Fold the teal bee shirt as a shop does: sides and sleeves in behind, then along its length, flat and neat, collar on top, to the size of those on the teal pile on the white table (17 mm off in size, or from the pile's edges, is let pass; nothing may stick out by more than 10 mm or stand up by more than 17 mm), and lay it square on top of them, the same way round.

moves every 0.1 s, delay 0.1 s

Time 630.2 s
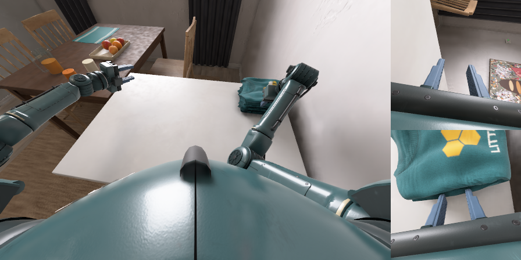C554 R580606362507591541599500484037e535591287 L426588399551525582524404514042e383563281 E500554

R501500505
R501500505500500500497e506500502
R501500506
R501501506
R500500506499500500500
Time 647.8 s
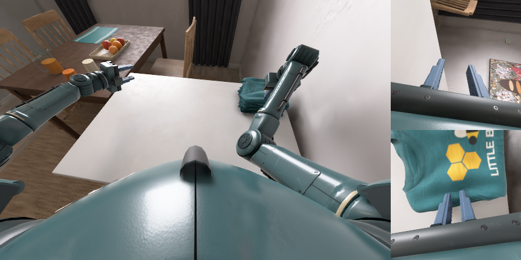C554 R581602370505595532599500484016e542584296 L426588399551525582524404514042e383563281 E500554

R500507502
R500507502
R501505501
R500503501
R500502501
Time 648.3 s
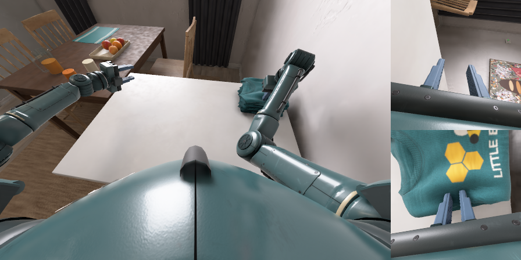C554 R582605371505595532599500484016e542585295 L426588399551525582524404514042e383563281 E500554

hold
hold
hold
R500500500500500500507
hold
hold
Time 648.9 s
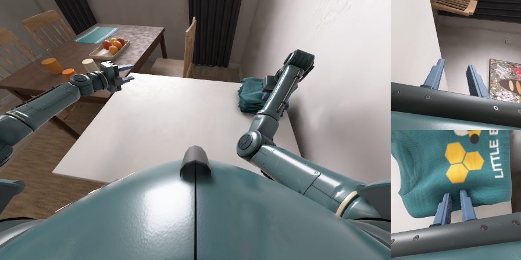C554 R581606371505595532599500484022e542585295 L426588399551525582524404514042e383563281 E500554

hold
R500500500500500500507
hold
hold
hold
R500500500500500500507
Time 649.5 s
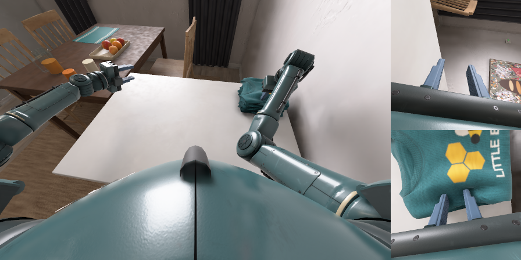C554 R581605371505594532599500484029e542585295 L426588399551525582524404514042e383563281 E500554

hold
hold
hold
R501500500500500500507
hold
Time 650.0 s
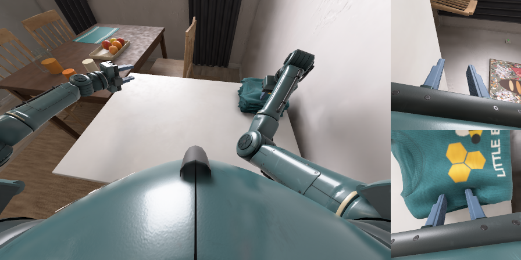C554 R581605371505594532599500484043e542585296 L426588399551525582524404514042e383563281 E500554

hold
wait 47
R500501500500500500506
hold
hold
hold
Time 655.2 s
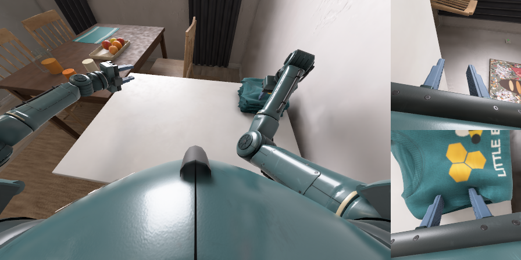C554 R582606371505594532599500484049e542585295 L426588399551525582524404514042e383563281 E500554

R500500500500500500507
hold
hold
hold
R500500500500500500507
hold
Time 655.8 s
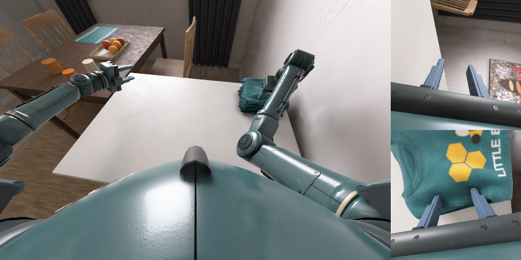C554 R582606371505594532599500484056e542585295 L426588399551525582524404514042e383563281 E500554

hold
hold
R500500500500500500506
hold
hold
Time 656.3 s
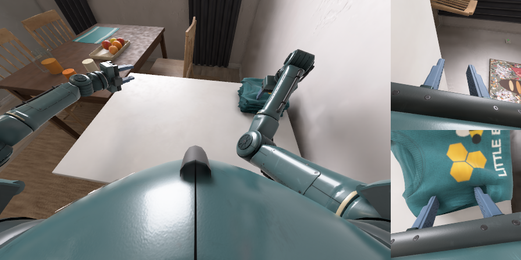C554 R581605371505594532599500484069e542585295 L426588399551525582524404514042e383563281 E500554

hold
R500501500500500500507
hold
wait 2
R500500500500500500507
hold
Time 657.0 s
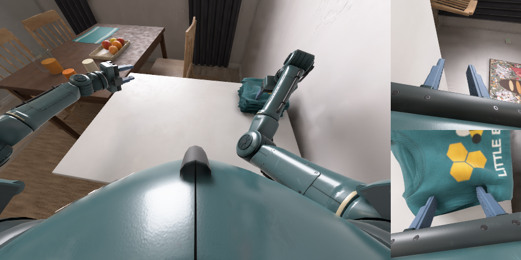C554 R581606371505594532599500484080e542585295 L426588399551525582524404514042e383563281 E500554

hold
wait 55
R500498500
R500495500
R500492500
R500491500
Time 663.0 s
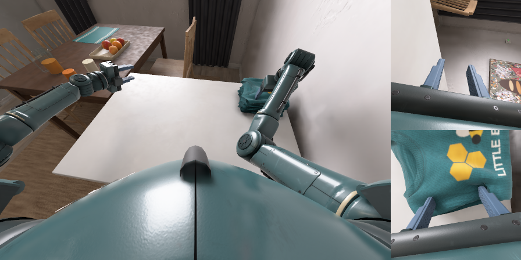C554 R581604371505594532599500484083e542584296 L426588399551525582524404514042e383563281 E500554

R500490500501500500500
R500489500501500500503
R500489499501500500500
R500489498501500499505
R499489495
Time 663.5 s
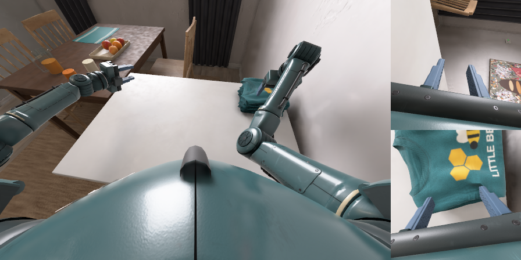C554 R582598370505594534599500484088e541583297 L426588399551525582524404514042e383563281 E500554

R498490492501500500504
R498493490
R498497489501500500504
R499498490
R499499490501500500500
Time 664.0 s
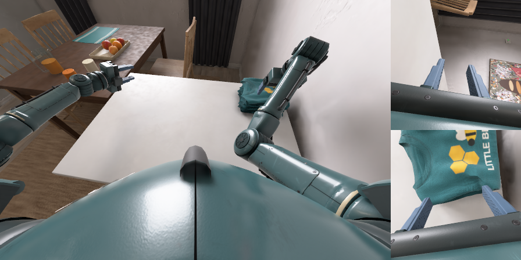C554 R581594366506593536599500484096e539584295 L426588399551525582524404514042e383563281 E500554

R498499489
R498499489500500500504
R499500492500500500500
R499501495
R499500497e502504497
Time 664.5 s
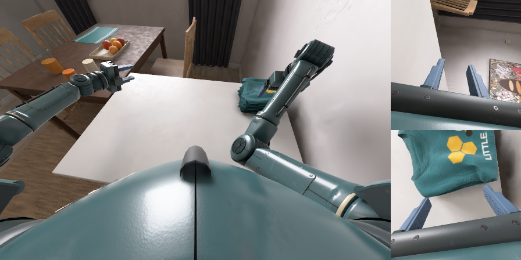C554 R580594361506593537599500484100e537586293 L426588399551525582524404514042e383563281 E500554

hold
hold
hold
R498501500501500500495
R496501499
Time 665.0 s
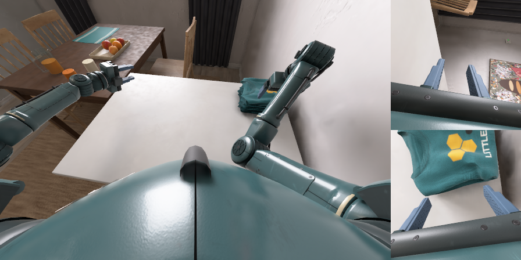C554 R580594360506593537599500484099e537587292 L426588399551525582524404514042e383563281 E500554

R493502499501500500494
R491503499
R490504499501500500494
R490505499
R490506499501500499494
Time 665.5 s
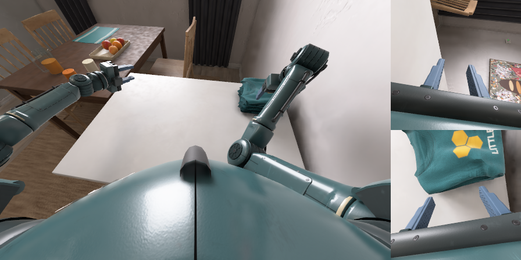C554 R575596360506592539599500484083e533588289 L426588399551525582524404514042e383563281 E500554

R490506499501500499500e497507491
R490506500501500500494e498507492
R491506500501500500500e496505493
R489507501501499500494e496505492
R489508500501499500500e498506491
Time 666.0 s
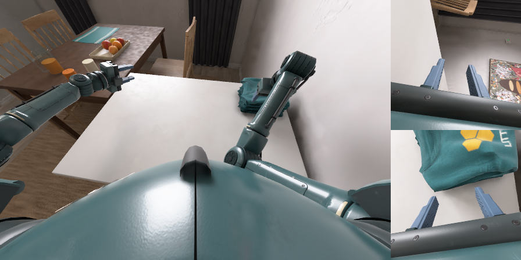C554 R570599359507591540599500484067e531591285 L426588399551525582524404514042e383563281 E500554

R491508500501500500494e498505492
R494509500
R496509501501500500494
R498510501
R500510501500500500494e503505495
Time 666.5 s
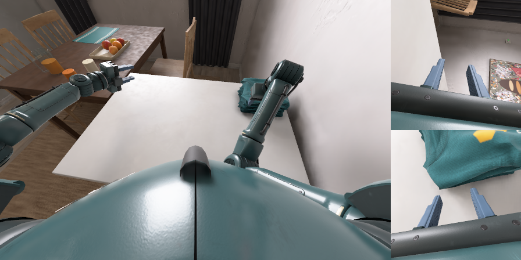C554 R566603360507591542599500484053e530593282 L426588399551525582524404514042e384563281 E500554

R500510501e507506496
R501508501500500500494e508506496
R501506500e507505497
R500503500500500500494e504503498
hold
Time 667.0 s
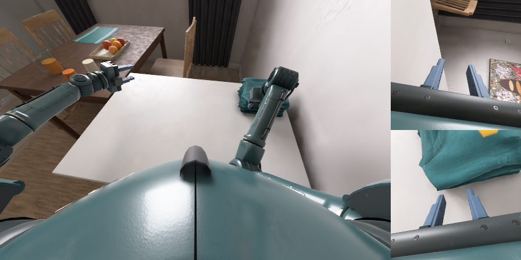C554 R566608360507591542599500484036e533597279 L426588399551525582524404514042e383563281 E500554

R500500500500500500496
hold
R500500500
R500500501
R500500502
R501500503
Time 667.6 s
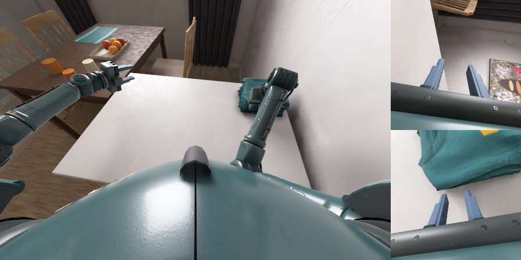C554 R566608360507591542599500484031e533596279 L426588399551525582524404514042e383563281 E500554

R501500504
R501499505
R500499505
R500500505
R501500505
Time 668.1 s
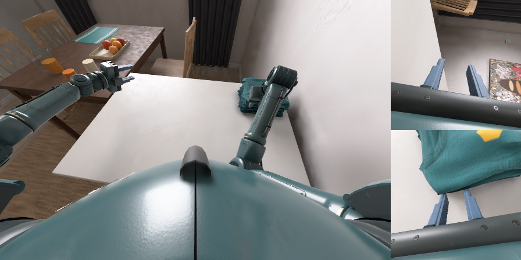C554 R567608363507591542599500484031e534595281 L426588399551525582524404514042e383563281 E500554

R501500505
R501500505
R501499505
R501499504
R500500503
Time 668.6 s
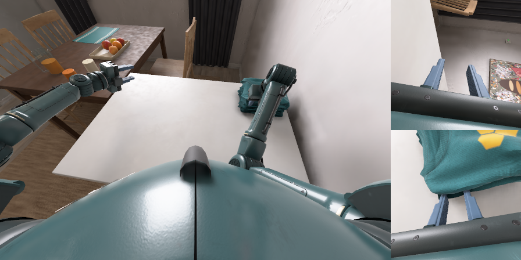C554 R567608365507591542599500484031e535594283 L426588399551525582524404514042e383563281 E500554

R500500503
hold
hold
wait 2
R501500501
R501500502
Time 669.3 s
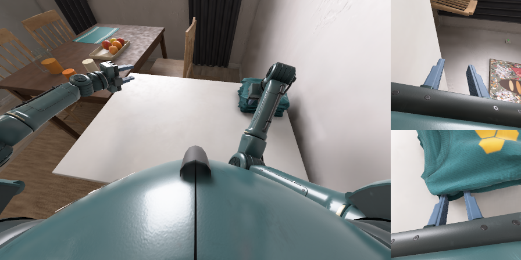C554 R567608366507591542599500484031e535594284 L426588399551525582524404514042e383563281 E500554

R500500503
R500500502
R501499502
hold
hold
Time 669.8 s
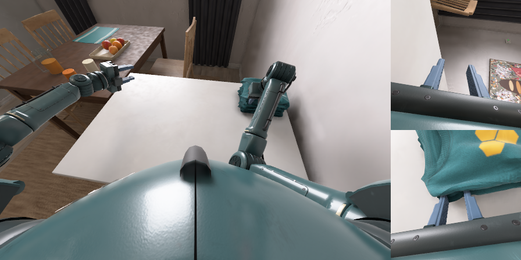C554 R568607367507591542599500484031e535594284 L426588399551525582524404514042e384563281 E500554

hold
R499499498
R499497495
R498495492
R498493490
R498492490
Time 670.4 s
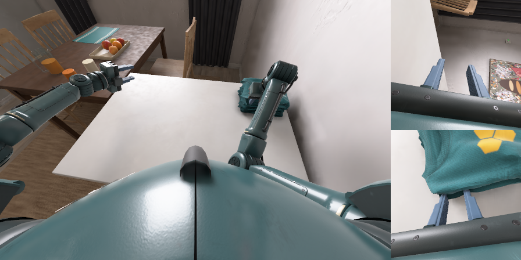C554 R567606365507591542599500484031e535594284 L426588399551525582524404514042e383563281 E500554

R499491492499500500508
R501488495
R504485499498500501509
R507484500497500501500e510493513
R509485501497500500507
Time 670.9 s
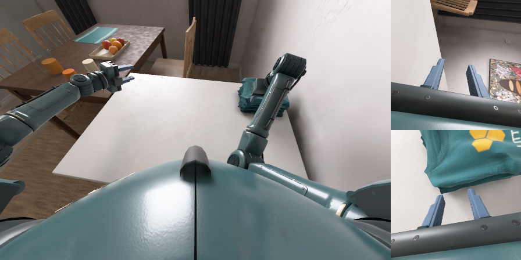C554 R568598362506592539599500484045e536592287 L426588399551525582524404514042e384563281 E500554

R510488500498500500500
R510492500499500501505
R511495500499500500500
R512497499499500500506
R514498499
